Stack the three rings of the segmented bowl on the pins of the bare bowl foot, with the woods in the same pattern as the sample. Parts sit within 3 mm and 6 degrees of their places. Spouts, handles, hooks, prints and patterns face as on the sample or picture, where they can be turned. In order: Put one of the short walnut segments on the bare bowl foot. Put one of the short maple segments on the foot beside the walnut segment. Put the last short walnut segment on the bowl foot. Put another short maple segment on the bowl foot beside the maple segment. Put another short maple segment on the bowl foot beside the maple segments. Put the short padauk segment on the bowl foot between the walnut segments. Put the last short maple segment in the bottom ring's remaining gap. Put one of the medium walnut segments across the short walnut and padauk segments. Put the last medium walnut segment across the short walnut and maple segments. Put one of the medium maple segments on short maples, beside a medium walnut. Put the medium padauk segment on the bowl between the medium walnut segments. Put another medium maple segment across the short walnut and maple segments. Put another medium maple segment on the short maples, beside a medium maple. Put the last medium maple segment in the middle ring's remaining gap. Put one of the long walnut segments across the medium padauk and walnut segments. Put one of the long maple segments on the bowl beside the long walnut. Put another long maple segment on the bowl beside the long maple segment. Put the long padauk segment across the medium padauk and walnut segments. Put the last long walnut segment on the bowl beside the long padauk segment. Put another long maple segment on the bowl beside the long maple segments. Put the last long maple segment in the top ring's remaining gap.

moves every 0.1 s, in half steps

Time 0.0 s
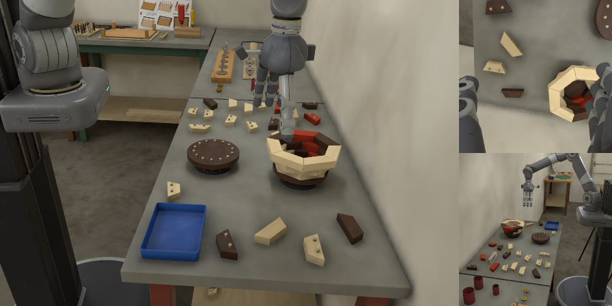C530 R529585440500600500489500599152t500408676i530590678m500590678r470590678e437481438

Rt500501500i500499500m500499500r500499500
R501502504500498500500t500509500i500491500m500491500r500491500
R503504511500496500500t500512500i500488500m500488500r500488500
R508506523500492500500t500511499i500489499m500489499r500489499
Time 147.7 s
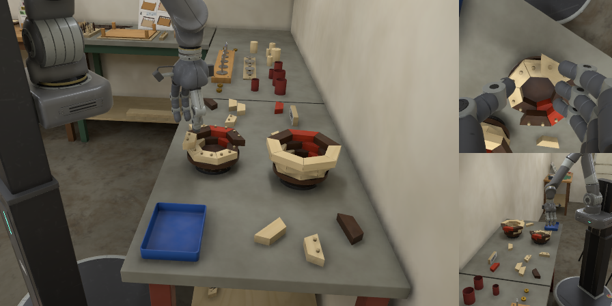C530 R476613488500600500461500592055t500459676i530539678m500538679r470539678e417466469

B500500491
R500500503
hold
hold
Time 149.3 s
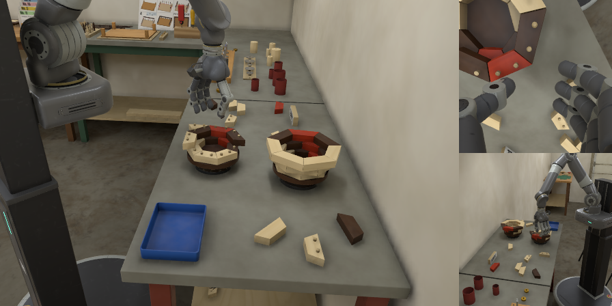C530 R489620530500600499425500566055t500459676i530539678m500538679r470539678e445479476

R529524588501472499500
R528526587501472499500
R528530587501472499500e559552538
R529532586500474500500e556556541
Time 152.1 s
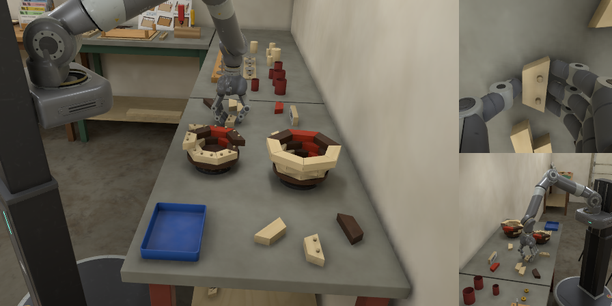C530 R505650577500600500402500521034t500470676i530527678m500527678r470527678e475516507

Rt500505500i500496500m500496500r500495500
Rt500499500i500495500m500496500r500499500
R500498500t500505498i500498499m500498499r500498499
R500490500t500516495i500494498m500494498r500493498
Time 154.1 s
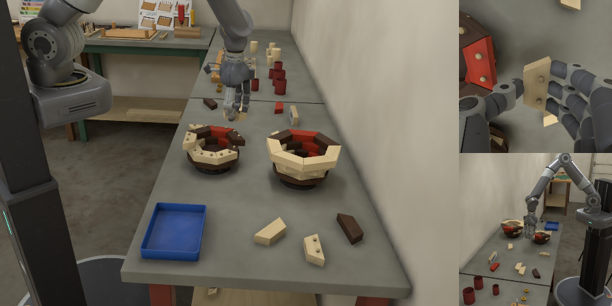C530 R506625533501600500535500594028t500474675i530525678m500525678r470525678e454485487

R503480436500570500500
R501484441500570500500
R500490439499570501500
R503494439499570501500
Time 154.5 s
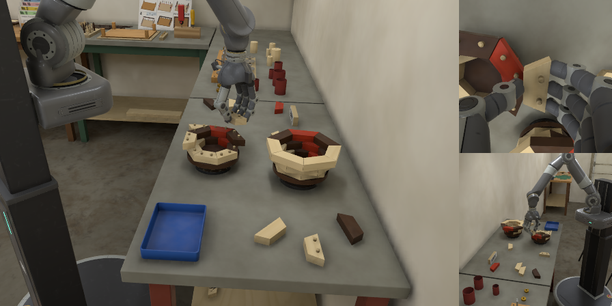C530 R507622519500600500579500561028t500474675i530525678m500525678r470525678e448480484

R501496438500570500500
R501498438500570500500
R501500438500570500500
R501500438500568500500
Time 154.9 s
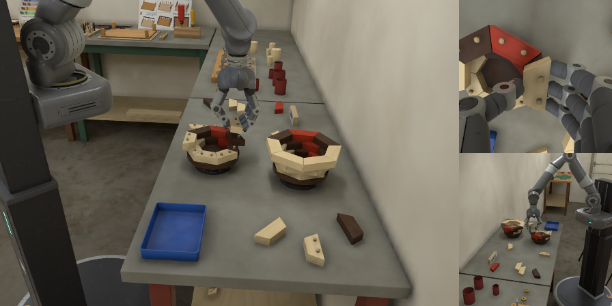C530 R507621505500600500599500511028t500474675i530525678m500525678r470525678e445478483

R501500438500568500500
R500504442500564500500
R502506451499556501500
R502506465497540500500
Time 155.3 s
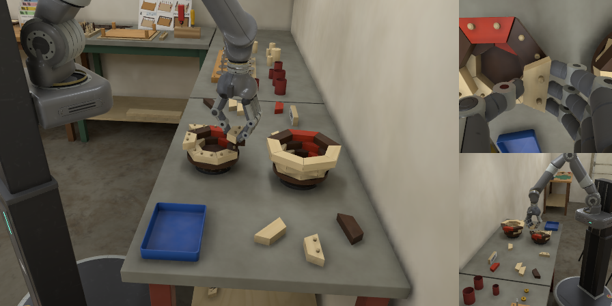C530 R507622492500600500592500462028t500474675i530525678m500525678r470525678e444478482

R502504482499522499500e502500493
R499502493
R499502499500502500500
R500500500
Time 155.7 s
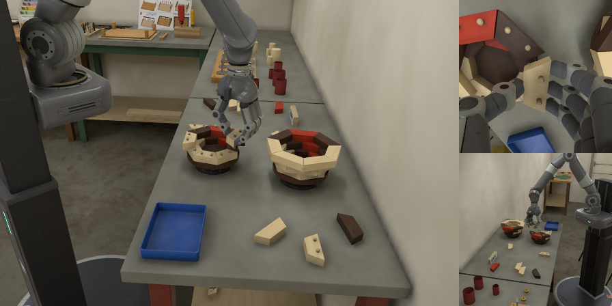C530 R507623490500600500588500452028t500474675i530525678m500525678r470525678e445478481

hold
R500500500
R499508501499500496500
R497516503497500494500
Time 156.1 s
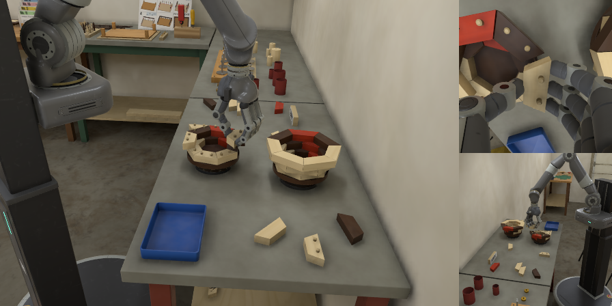C530 R507624490501600499588499452028t500474675i530525678m500525678r470525678e445478481

R496522501499498496500
R496522501
R499520501
R499516501
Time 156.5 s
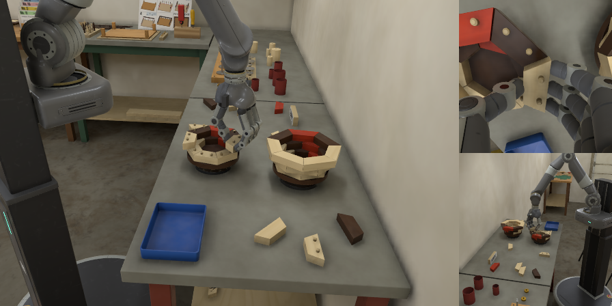C530 R507628490503600499588497453028t500474675i530525678m500525678r470525678e447479482

R499514501
R499512501
R500512500
R500516500
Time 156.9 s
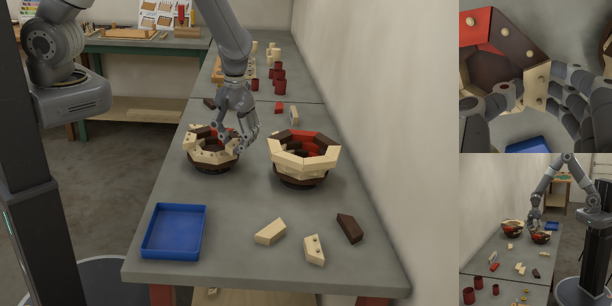C530 R506631490503600499588497453028t500474675i530525678m500525677r470525678e449480482

R500518500
R501514501
R499512501
hold
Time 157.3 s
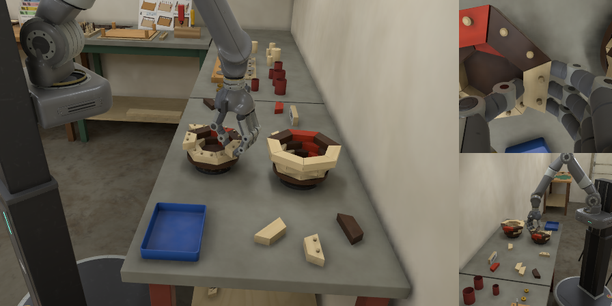C530 R506632490503600499588497453028t500474675i530525678m500525677r470525678e450481482

R501508501t500525490r500484495
R501502501
hold
R501502501
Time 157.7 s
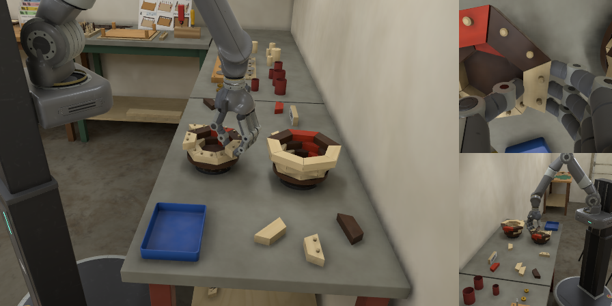C530 R506632490503600499588497453028t500474675i530525678m500525677r470525678e450481482

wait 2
Rt500513496i500492498m500493498r500492498
R501500501t500501500i500499500m500499500r500499500
R501498501t500499500i500501500m500501500r500501500
R500496500t500498500i500503500m500503500r500503500
R500490503t500497500i500504500m500504500r500504500
R497480506500496500500t500492500i500508500m500508500r500509500
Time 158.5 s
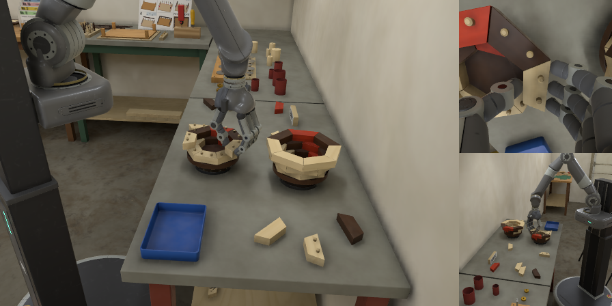C530 R507631490503600499588497453034t500470676i530528678m500528678r470528678e449480482

R491468520500484500500t500488500i500510500m500510500r500511500
R482462536500470500500t500491500
R473468553500454500500t500494500i500505500m500505500
R467480567500440503500
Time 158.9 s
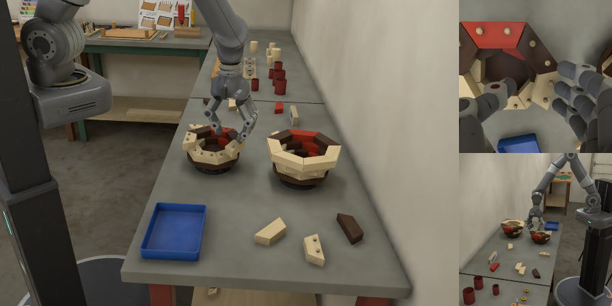C530 R503624498504600500597496474053t500461676i530537678m500537678r470538678e442476484

R464490576500434503500
R466496580500434500500
R463500580499432501500
R463504580500432503500
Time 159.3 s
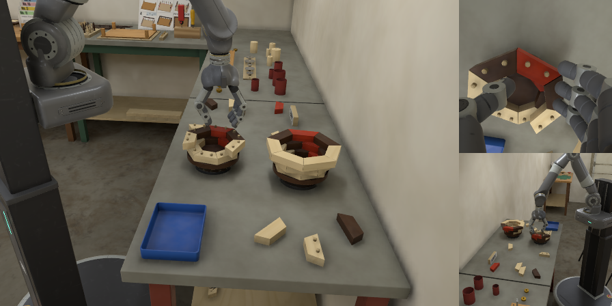C530 R495622515503600500596497526055t500460676i530538678m500538678r470538678e440475487

R461510581500432503500
R463518580500432503500e519514515
R463528580501432501500e529522519
R464538578500434500500e536526529
